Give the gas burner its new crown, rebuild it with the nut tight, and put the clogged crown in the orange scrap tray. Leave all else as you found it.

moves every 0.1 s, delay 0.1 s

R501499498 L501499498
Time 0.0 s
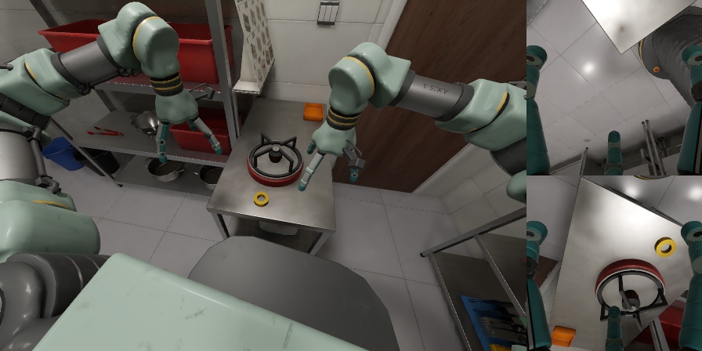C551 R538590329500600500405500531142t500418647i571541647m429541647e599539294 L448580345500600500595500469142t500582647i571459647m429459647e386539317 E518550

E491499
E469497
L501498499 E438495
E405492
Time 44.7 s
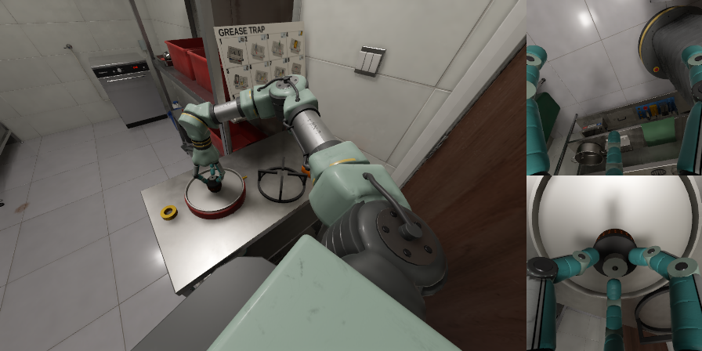C545 R449622370500600499586500551038t500473647i523513647m477513647e516543360 L372582234500600500569500572142t500582647i571459647m429459647e371541166 E453545

R501499500500582500500
R501499499500582500500
R501498499500582500500
R502498499500582500500
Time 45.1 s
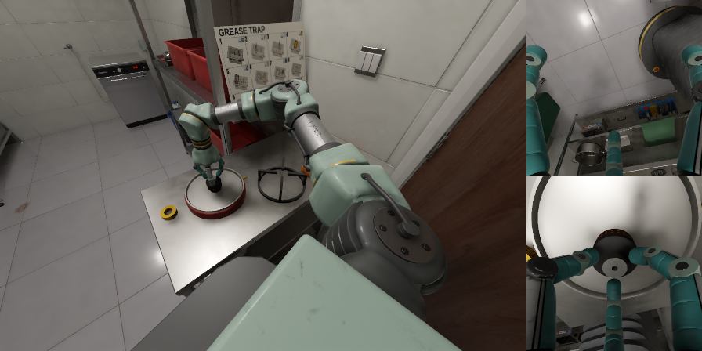C545 R449622370500600500593500464038t500473647i524513647m477513647e517546361 L372582234500600500569500572142t500582647i571459647m429459647e371541166 E453545

R501499499500581500500
R501499500500582500500
R501499500500582500500e498508500
R501499500500582500500
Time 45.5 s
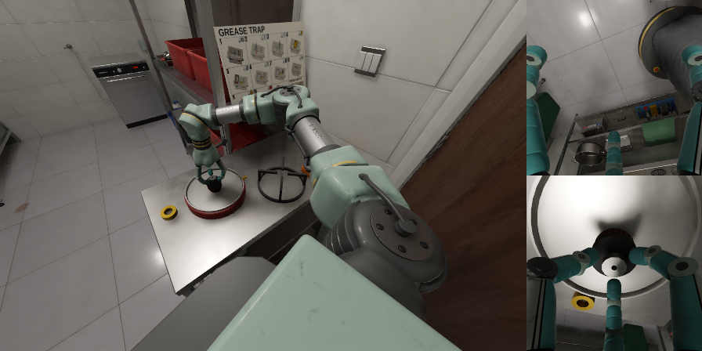C545 R449622370500600500530500405038t500473647i524513647m477513647e518549361 L372582234500600500569500572142t500582647i571459647m429459647e371541166 E453545

R501499499500582500500
R501499499500582500500
R501499499500582500500t500504500i496498500m504498500
R501498499500582500500t500505500i495498500m505498500
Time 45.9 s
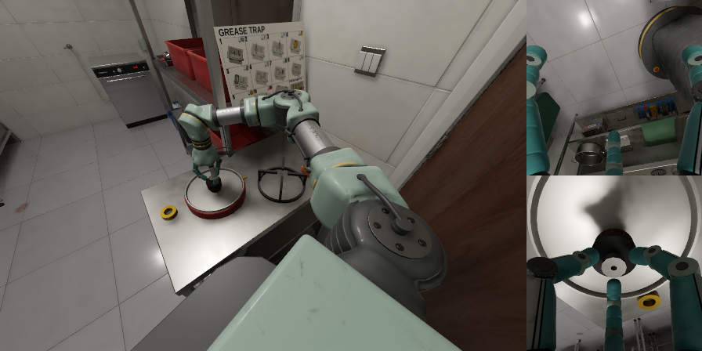C545 R449622370500600500444500417038t500473647i524513647m477513647e518552361 L372582234500600500569500572142t500582647i571459647m429459647e371541166 E453545

R501499500500578500500t500505500m505498500
R501499500500557500500t500505500i495498500m505497500
Rt500505500i496497500m504497500
Rt500505500i496497500m504497500
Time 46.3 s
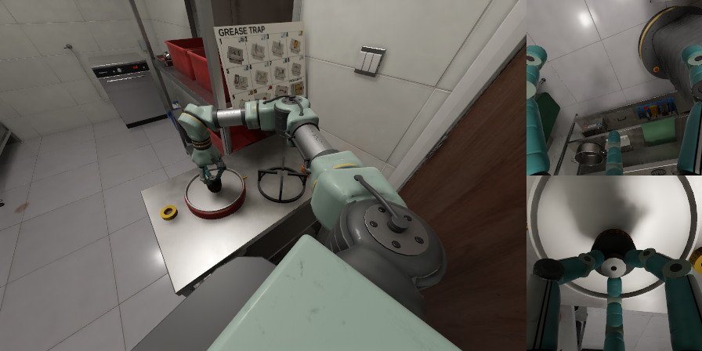C545 R449622370500600500402500480026t500479647i518511647m482511647e519555361 L372582234500600500569500572142t500582647i571459647m429459647e371541166 E453545

Rt500501499i499499499m501499499
Rt500507497i491496496m508494496
Rt500513494i484491491m516490491
R501498499500497500500t500517491i479488487m521487487
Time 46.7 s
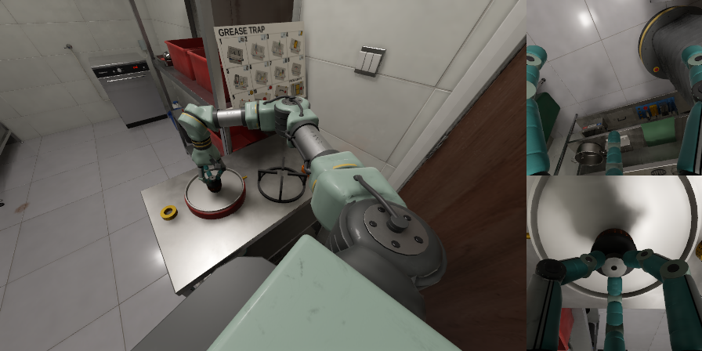C545 R449622370500600500401500486023t500481647i517510647m484510647e519556361 L372582234500600500569500572142t500582647i571459647m429459647e371541166 E453545

R502498499500477500500i480489488
R502498499500455500500t500516492m519487488
R501497499500437501500t500513494i485489491m516489490
R501497499500429501500
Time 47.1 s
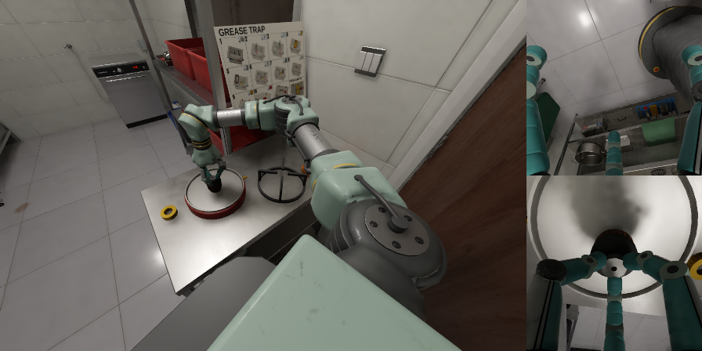C545 R449622370500600500409500459021t500482646i515511646m484509646e519555361 L372582234500600500569500572142t500582647i571459647m429459647e371541166 E453545

R501497499500426500500t500514493i484488490m518489489
R501498499501424500500t500516492i482487489m520488488
R501498499501424500500
R501497499500424500500i483487489
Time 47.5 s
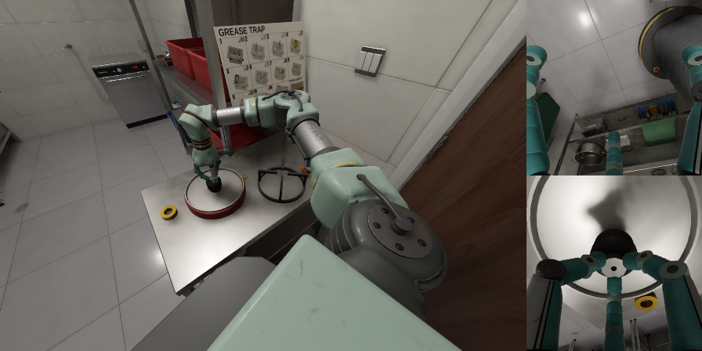C545 R449622370500600500467500406021t500482646i515510646m484509646e519552361 L372582234500600500569500572142t500582647i571459647m429459647e371541166 E453545

R501497500500424500500
R501498500500424500500
R501498500500424500500
R501497499500424500500
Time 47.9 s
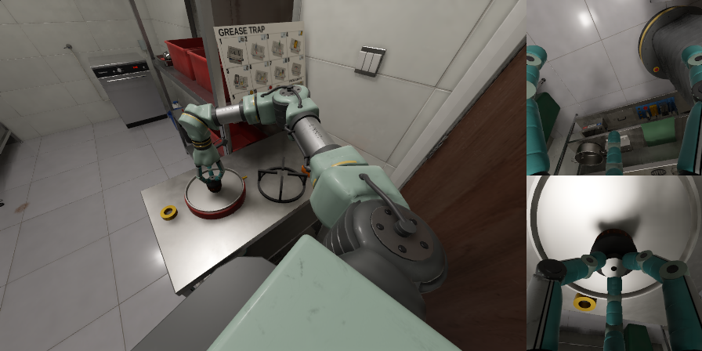C545 R449622370500600500547500412021t500482646i515510646m484509646e518549361 L372582234500600500569500572142t500582647i571459647m429459647e371541166 E453545

R501497499500424500500
R501497499500423500500
R501498499500423500500
R500497499500424501500
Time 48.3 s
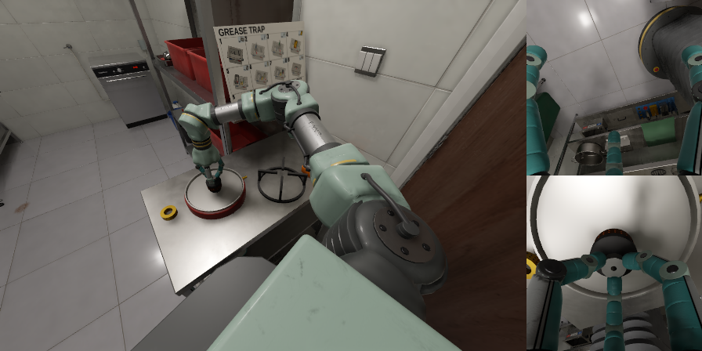C545 R449622370500600500597500476021t500481646i515510646m484509646e517546361 L372582234500600500569500572142t500582647i571459647m429459647e371541166 E453545

R501497499500424501500
R501497499500424501500
R501497499501424500500i484486489
R500497499501424500500t500512494i487489492m515491491
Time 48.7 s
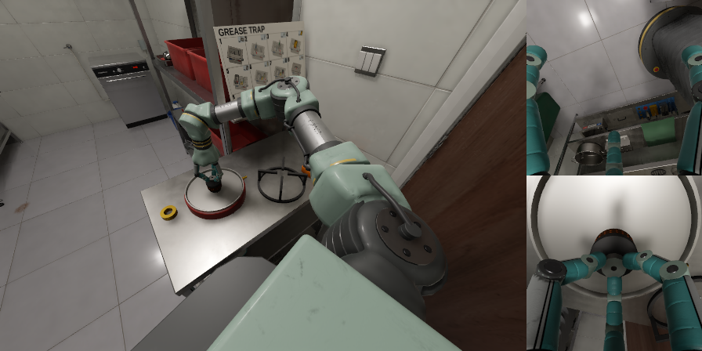C545 R449622370500600500583500556021t500481646i515510646m484509646e517544360 L372582234500600500569500572142t500582647i571459647m429459647e371541166 E453545

R500497499501424500500t500504499i495496498m505497498
R501497499500432500500t500499500i500501500m499500500
R501498499500471500500t500498500i502501500m498501500
R501498499500518500500t500497499i503501499m498502499e496499499
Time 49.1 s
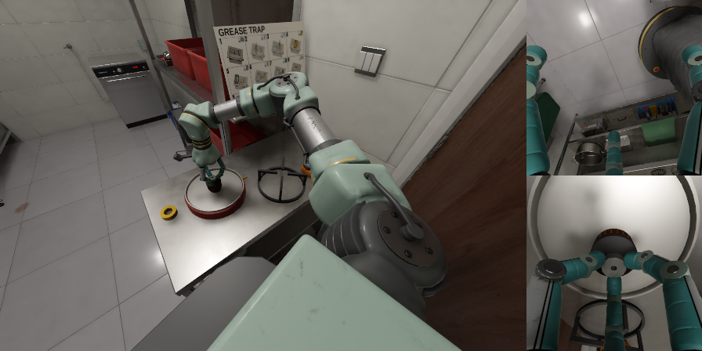C545 R449622370500600500519500598024t500480647i516512647m483510647e516542360 L372582234500600500569500572142t500582647i571459647m429459647e371541166 E453545

R501499499500554500500t500496499i504501499m497502499
R501499499500572500500t500504500i501499500m504497500
R501499499500578500500t500503501i502500501m503498501
R502499500500576500500t500504501i502500501
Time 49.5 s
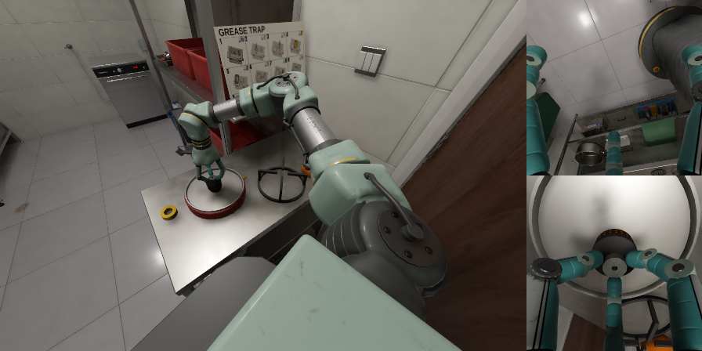C545 R449622370500600500565500576027t500479646i519512646m482511647e516542360 L372582234500600500569500572142t500582647i571459647m429459647e371541166 E453545

R502499500500556500500t500505500m499500499
R501499500500533501500t500501500i499499500m502498499
Rt500507496i491495496m510493495
R502499500500505500500t500512493i484490492m518490491
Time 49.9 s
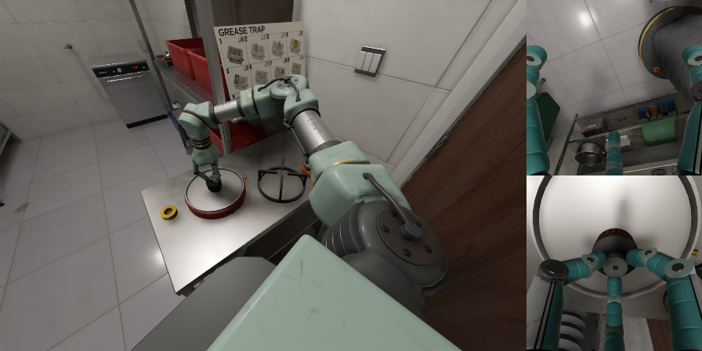C545 R449622370500600500596500527025t500481647i520511647m483510647e517544360 L372582235500600500569500572142t500582647i571459647m429459647e371541166 E453545

Rt500517491i481489489m521488488
Ri482490490
R501498501500496500500
R501498501500476500500
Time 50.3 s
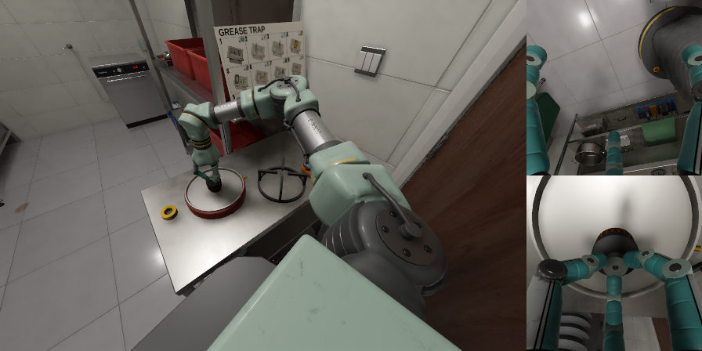C545 R449622370500600500597500525021t500482646i517510645m485509646e517544360 L372582235500600500569500572142t500582647i571459647m429459647e371541166 E453545

R501498501500454500500
R501498500500436501500
R501498500500427501500
R501498500501424501500
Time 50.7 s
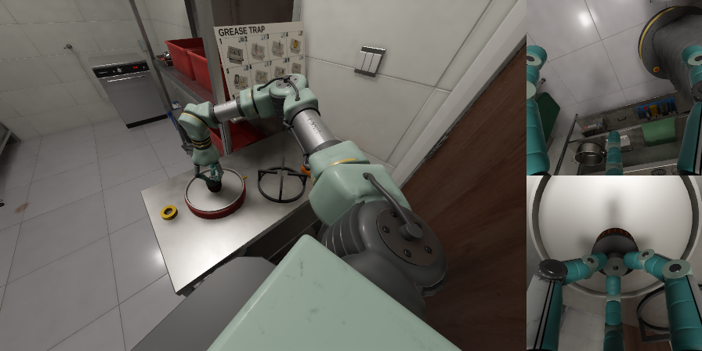C545 R449622370500600499575500566021t500483646i517510645m484508646e516543360 L372582235500600500569500572142t500582647i571459647m429459647e371541166 E453545

R501498500501423500500i483489491m521491489
R500498500501423500500
R500497500500423500500
R500495500500423500500
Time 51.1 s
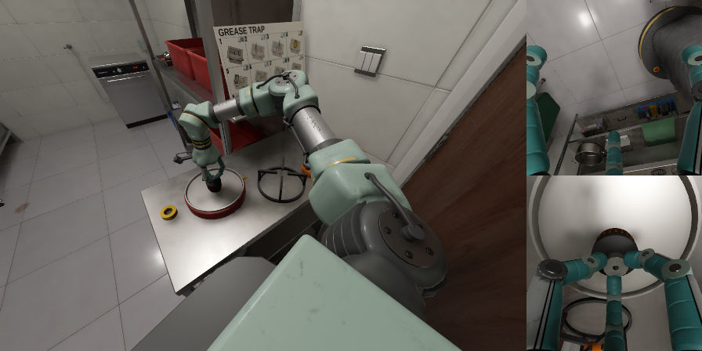C545 R449622370500600500501500600021t500483646i517510646m485509646e516541360 L372582235500600500569500572142t500582647i571459647m429459647e371541166 E453545

R500493500500427500500
R500493499500446500500
R500495499i482489490m519490489
hold
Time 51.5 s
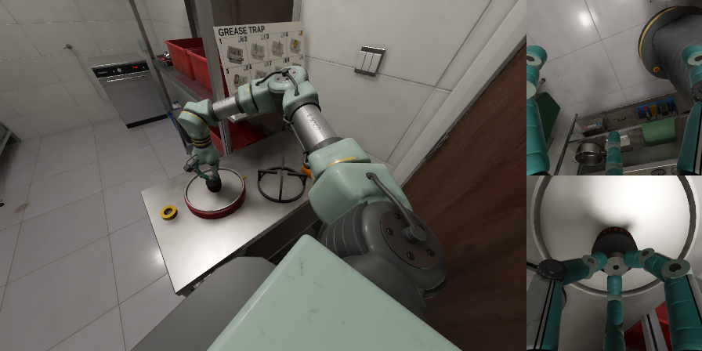C545 R449620370500600500435500576021t500483646i518510646m485509646e516539359 L372582234500600500569500572142t500582647i571459647m429459647e371541166 E453545

hold
hold
hold
R500489499
R499482497
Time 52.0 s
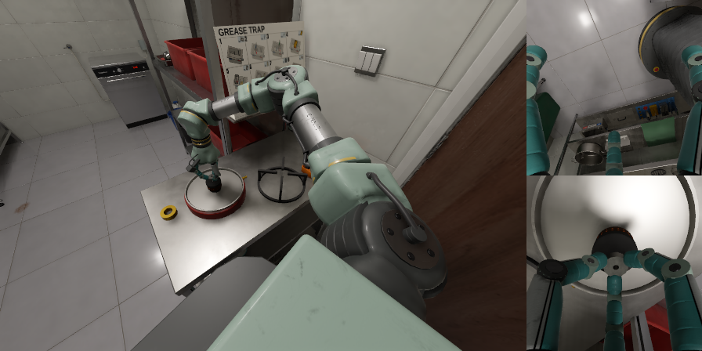C545 R449620370500600500430500571021t500483646i518510646m485509646e515539359 L372582234500600500569500572142t500582647i571459647m429459647e371541166 E453545

R493480487500504501500
R487485475500509500500t500510495i487492493m513494493
R477495460500514500500
R470505448500518500500
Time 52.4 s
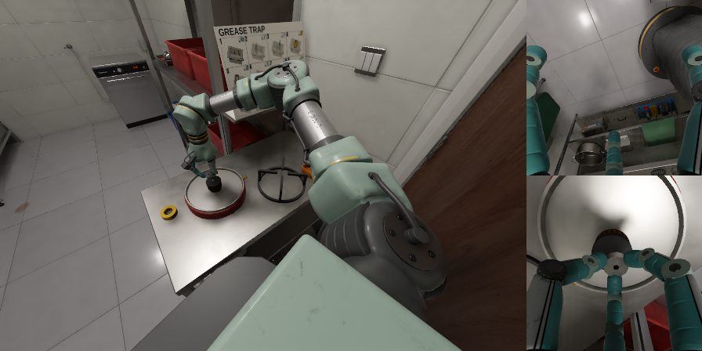C545 R447615367500600500432500574021t500483646i518510646m485509646e515536359 L372582234500600500569500572142t500582647i571459647m429459647e371541166 E453545

R465514441500520500500
R463520439500521500500
R464526439500521500500t500512494i484492491m514492492
R466531441499521501500t500514494i482491490m516490491
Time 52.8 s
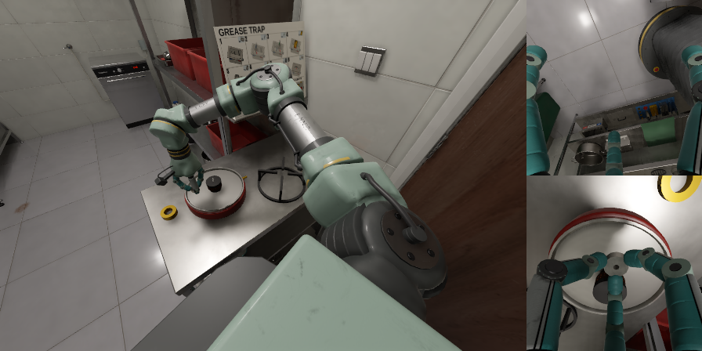C545 R436619351500600500449500586021t500483646i518510646m486510646e503537356 L372582235500600500569500572142t500582647i571459647m429459647e371541166 E453545

R468538444500521501500t500515493i480489489m518489490
R472543450500521501500
R479546462500518501500
R487545475500514501500
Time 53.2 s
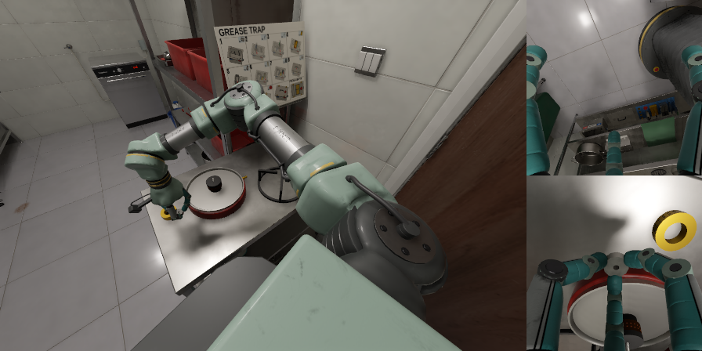C545 R426630333500600500470500595021t500483646i518510646m485509646e489546351 L372582234500600500569500572142t500582647i571459647m429459647e371541166 E453545

R494537488499509501500
R498527495t500511494i485492492m514492492
R501515499t500504499i495497498m505497498
R501506499500501500500t500499500i501500500m499500500
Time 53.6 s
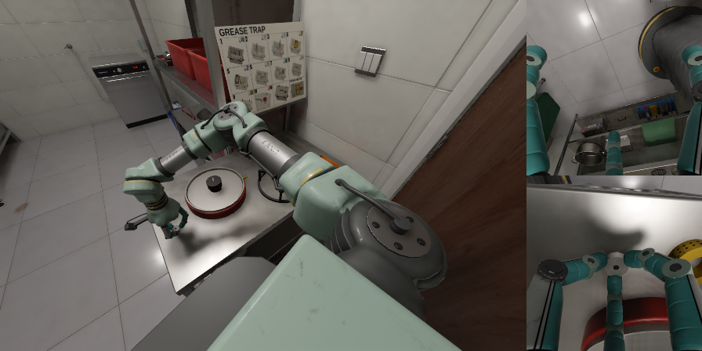C545 R422643327500600500482500598021t500483646i518510646m485509646e483555348 L372582235500600500569500572142t500582647i571459647m429459647e371541166 E453545

Rt500498500i502501500m498501500
Rt500497500i503502500m498502500
Rt500496500i503502500m497502500
Rt500493500i506504500m493504500
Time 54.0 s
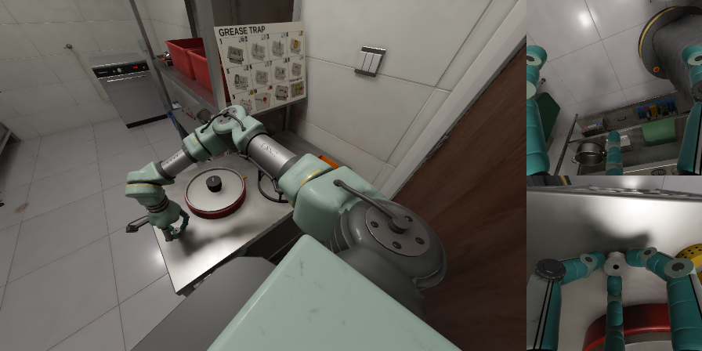C545 R422645326500600500483500599026t500480646i520511646m483510647e483557347 L372582235500600500569500572142t500582647i571459647m429459647e371541166 E453545

Rt500494500i503502500
hold
Rt500498500
hold
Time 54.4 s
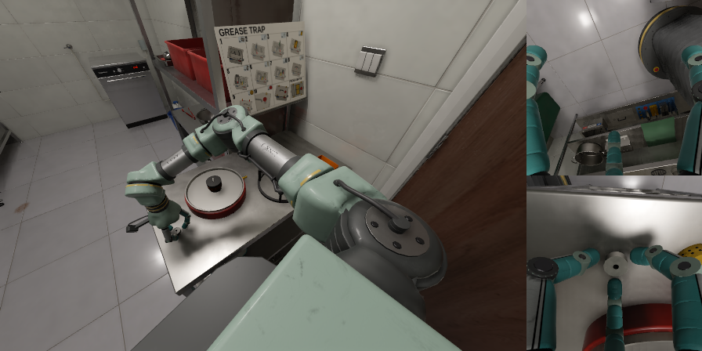C545 R422645326500600500483500599039t500473646i524514646m477514647e483557347 L372582235500600500569500572142t500582647i571459647m429459647e371541166 E453545

R502499500i500500501m499500500
R503500501
hold
hold
hold
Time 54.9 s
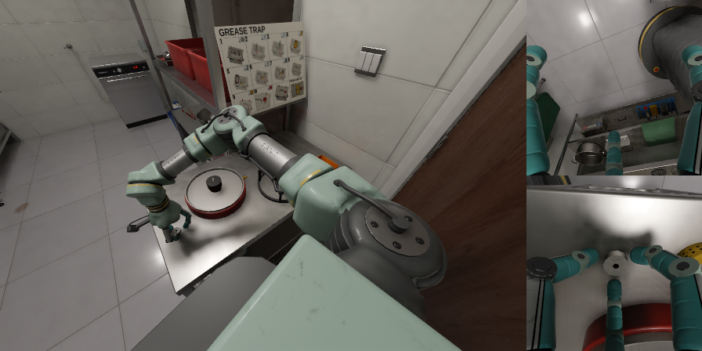C545 R422645327500600500483500599040t500472646i525514647m476514647e483557348 L372582235500600500569500572142t500582647i571459647m429459647e371541166 E453545

hold
R501487499t500491500i507504500m493504500
R502473501t500483500i514508500m486508500
R506458507
R512449516
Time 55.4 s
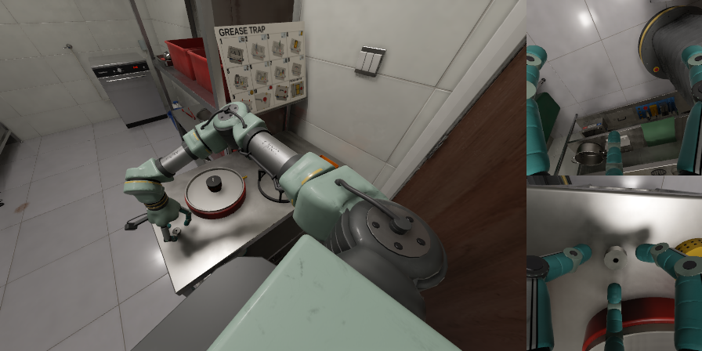C545 R422641327500600500483500599061t500461647i533519647m467519647e483555348 L372582235500600500569500572142t500582647i571459647m429459647e371541166 E453545

R519449528
R525452538
R531460546500500500500
R534466551
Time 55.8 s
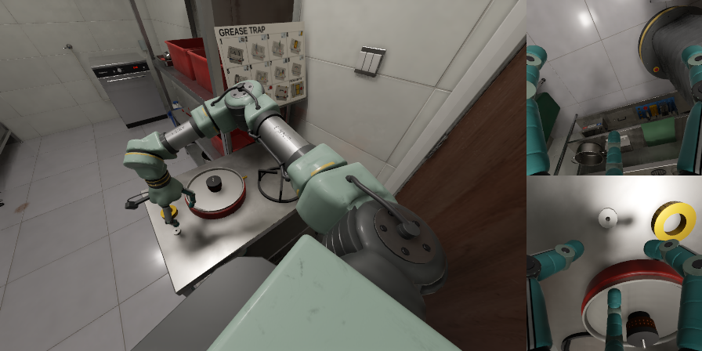C545 R428626336500600500483500599073t500455646i538522647m462522647e491544352 L372582235500600500569500572142t500582647i571459647m429459647e371541166 E453545

R536472555
R536476556
R537482557
R536488556
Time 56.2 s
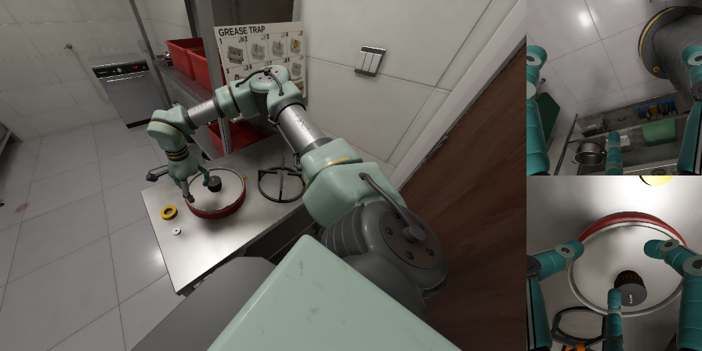C545 R438617353500600500483500599073t500455646i538522647m462522647e505538357 L372582234500600500569500572142t500582647i571459647m429459647e371541166 E453545

R532496549
R526505538
R517517524
R509527512
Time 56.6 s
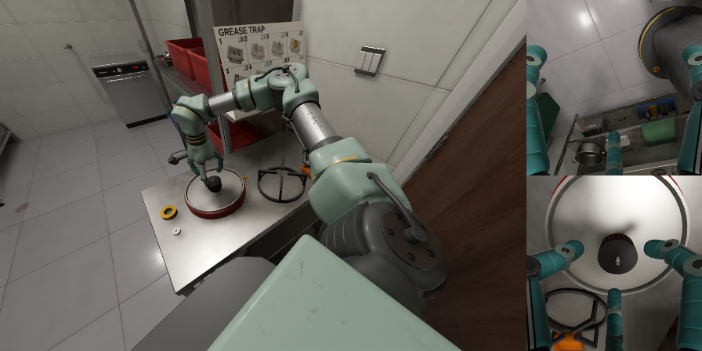C545 R448616368500600500483500599073t500455646i538522647m462522647e515537359 L372582234500600500569500572142t500582647i571459647m429459647e371541166 E453545

R504529504
R502525501t500504500i496498500m504498500
R501516500t500505500i495498500m504497500
Rt500505500i495497500m504497500
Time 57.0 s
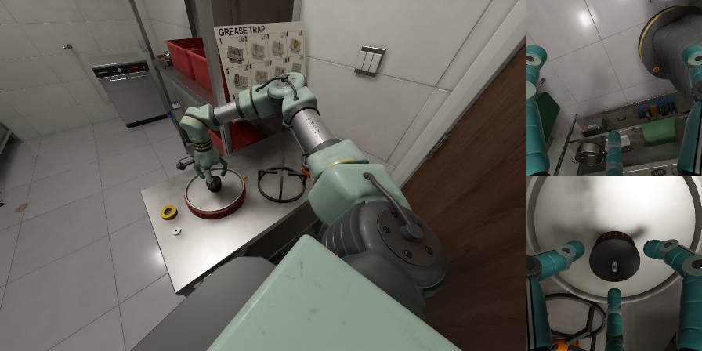C545 R449625370500600500483500599069t500457647i537521647m463521647e516542360 L372582234500600500569500572142t500582647i571459647m429459647e371541166 E453545

Rt500505500i495497500m505497500
Rt500505500i495497500m505497500
Rt500505500i495497500m505497500
Rt500505500i499499500m505497500
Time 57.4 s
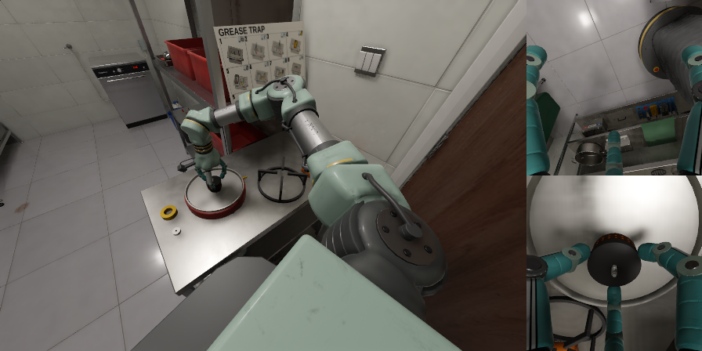C545 R449626370500600500483500599057t500463647i531518647m468518647e515544360 L372582234500600500569500572142t500582647i571459647m429459647e371541166 E453545

Rt500504499i493496498m507496498
Rt500509497i486492495m513493495
Rt500513496i481489493m518490493
hold
Rt500513496
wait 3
R501490499
R501481499
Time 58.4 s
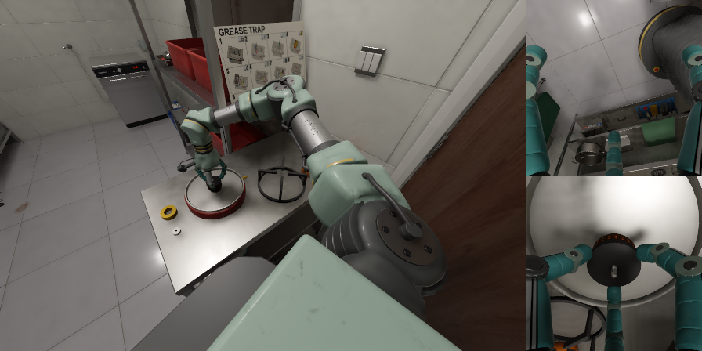C545 R449626370500600500483500599054t500465646i530517647m470517647e515544360 L372582234500600500569500572142t500582647i571459647m429459647e371541166 E453545

R501470499
R501465496
R500469484
R498478469
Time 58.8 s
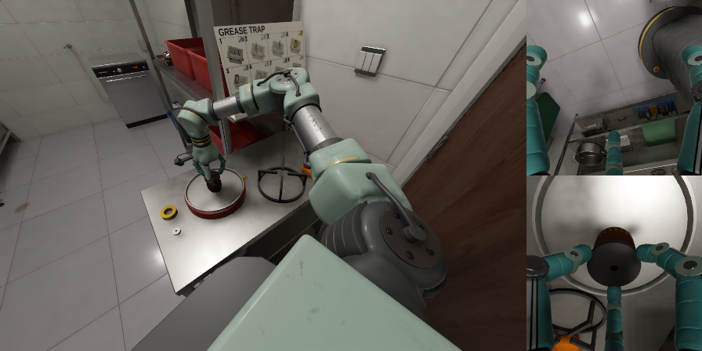C545 R449618370500600500483500599054t500465646i530517647m470517647e516540360 L372582234500600500569500572142t500582647i571459647m429459647e371541166 E453545

R495491453
R493502442
R492511436
R492516434
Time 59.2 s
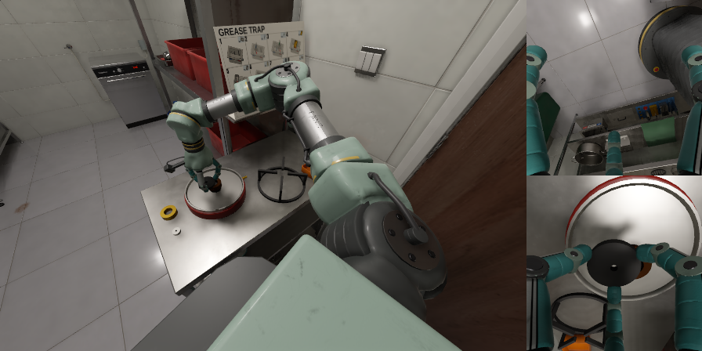C545 R447616355500600500483500599054t500465646i530517647m470517647e516536359 L372582234500600500569500572142t500582647i571459647m429459647e371541166 E453545

R493521434
R493524435e468512493
R494528437i483491494m516489494
R494531439
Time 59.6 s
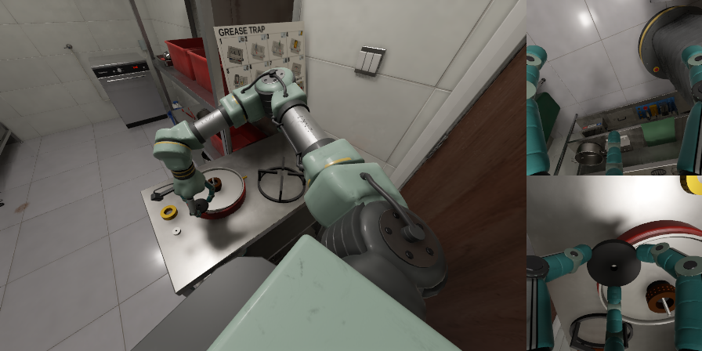C545 R444623335500600501483500599054t500465646i530517647m470517647e508539358 L372582234500600500569500572142t500582647i571459647m429459647e371541166 E453545

R494536443
R495540449
R497541462
R499539476
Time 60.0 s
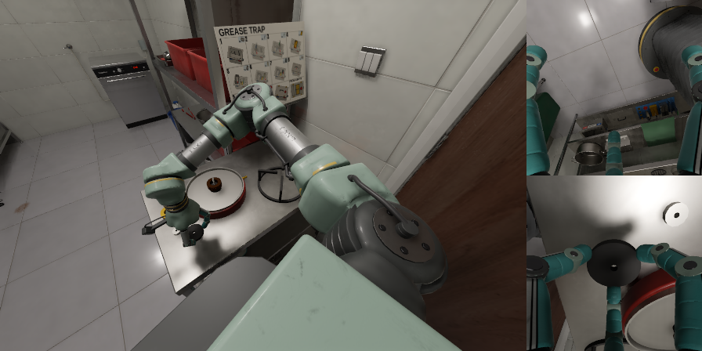C545 R442635317500600500483500599054t500465646i530517647m470517647e496546355 L372582235500600500569500572142t500582647i571459647m429459647e371541166 E453545

R500531488
R501523495500499501500t500510498i487493496m513493496
R501513499t500503499i496497499m504497499
R502506500500500500500t500499500i501500500m499500500
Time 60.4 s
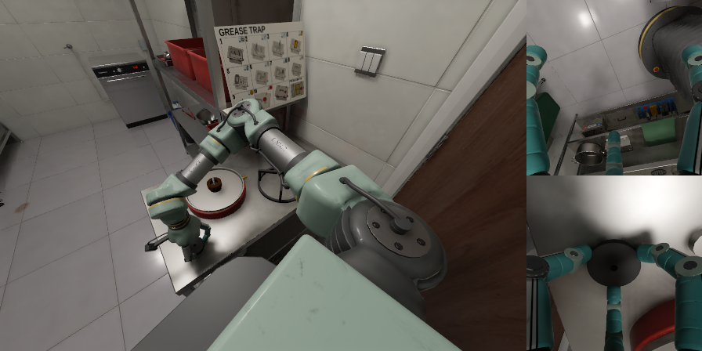C545 R441645313500600500483500598054t500464646i530517647m470517647e491555352 L372582235500600500569500572142t500582647i571459647m429459647e371541166 E453545

R501501500t500498500i502501500m498501500
Rt500497500i503502500m497502500
Rt500497500i504503500m496502500
Rt500494500i508505500m493505500
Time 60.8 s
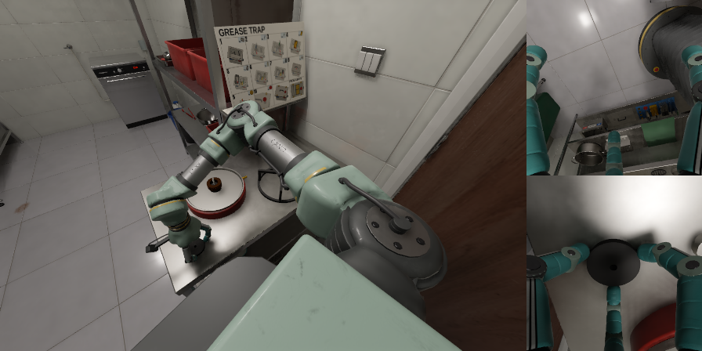C545 R441646313500600500483500599059t500461647i532518647m467518647e490556352 L372582235500600500569500572142t500582647i571459647m429459647e371541167 E453545

Ri509505500m493505500
Rt500497500i508505500m493505500
R502498500
R502488500
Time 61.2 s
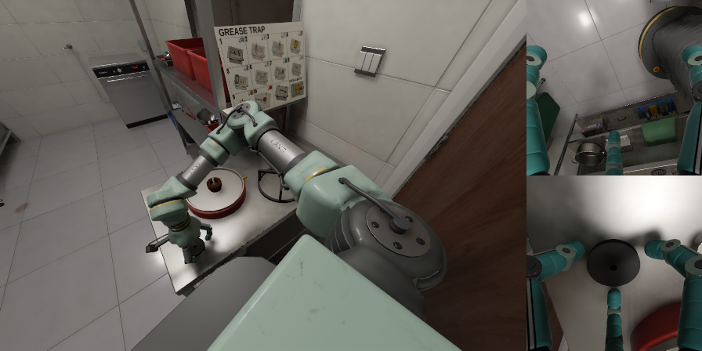C545 R441646313500600500483500599074t500456647i539523646m461523646e490556352 L372582235500600500569500572142t500582647i571459647m429459647e371541167 E453545

R502475502i502501500m499501500
R502460510i498499500m502499500
R504452520i497498500m503498500
R506451534
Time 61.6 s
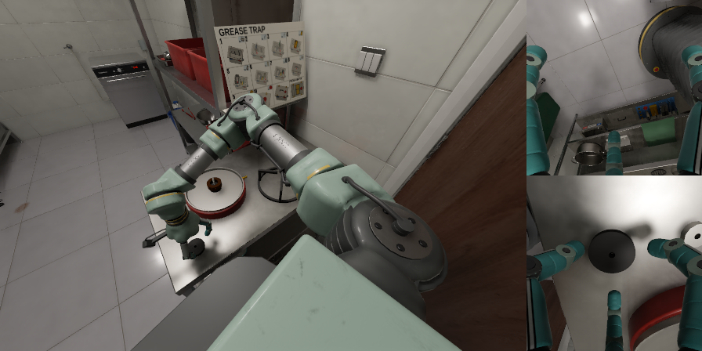C545 R441638314500600500483500599076t500456647i541524646m460523646e492552353 L372582235500600500569500572142t500582647i571459647m429459647e371541166 E453545

R508455546i498498500
R509461554
R509466559
R510471562i499500500
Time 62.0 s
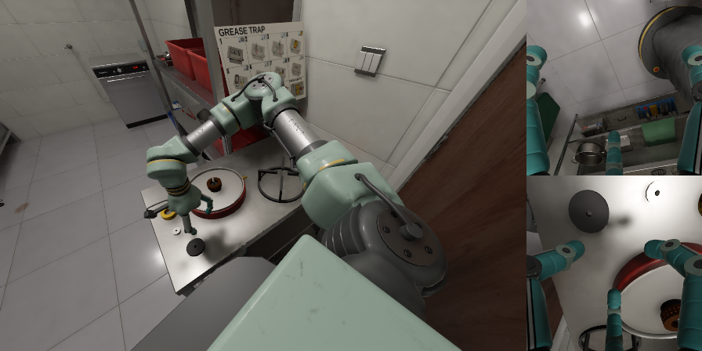C545 R443625329500600500483500599072t500456647i538522646m462522646e502541356 L372582235500600500569500572142t500582647i571459647m429459647e371541166 E453545

R510475564
R511479565
R510482566
R510487564
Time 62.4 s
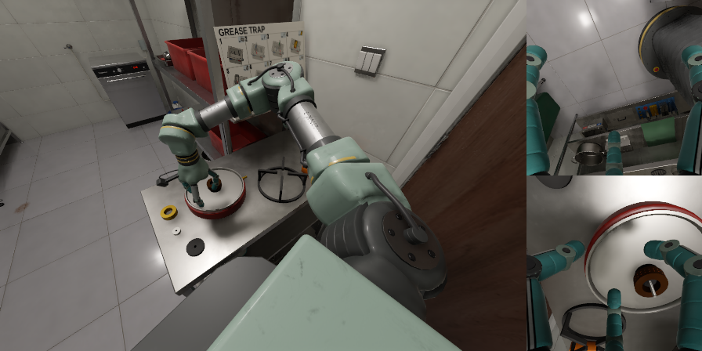C545 R446617349500600500483500599072t500456647i538522646m462522646e512536358 L372582235500600500569500572142t500582647i571459647m429459647e371541166 E453545

R510493560
R508503547
R506512532
R504524517
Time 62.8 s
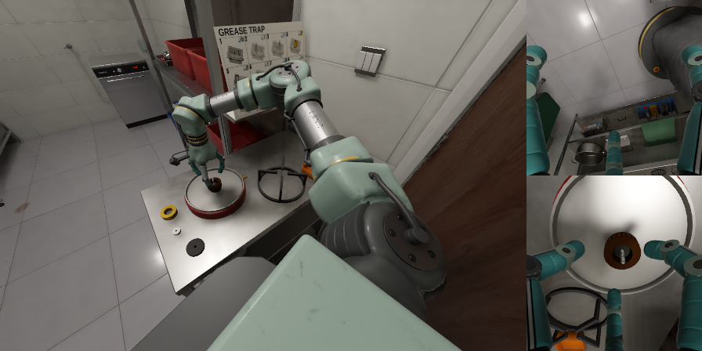C545 R449616367500600499483501599072t500456647i538522646m462522646e516536359 L372582234500600500569500572142t500582647i571459647m429459647e371541166 E453545

R502532507
R501533502
R501527500t500504500i497498500m504498500
R501517500t500505500i496497500
